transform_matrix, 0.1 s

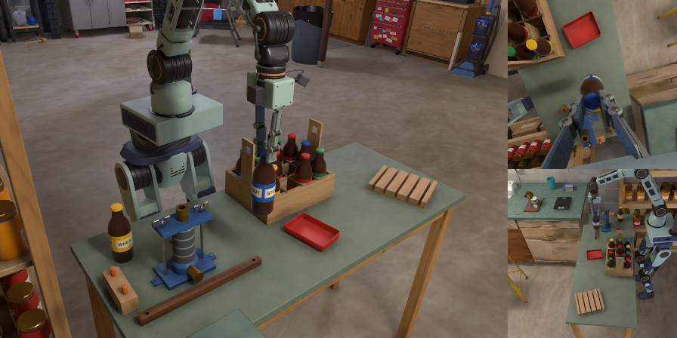R 530 -86 331, 1 0 -100, 99 -13 1, 28. Base. Camera 1118 -751 779, -60 64 -49, 71 70 5
matrix: 0.127 0.992 0.010 0.530 0.992 -0.127 -0.004 -0.086 -0.003 0.011 -1.000 0.331; gripper: 0.028
base: 0.000 0.000 0.000

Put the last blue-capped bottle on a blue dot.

matrix: 0.126 0.992 0.007 0.517 0.992 -0.126 0.001 -0.035 0.002 0.007 -1.000 0.346; gripper: 0.000
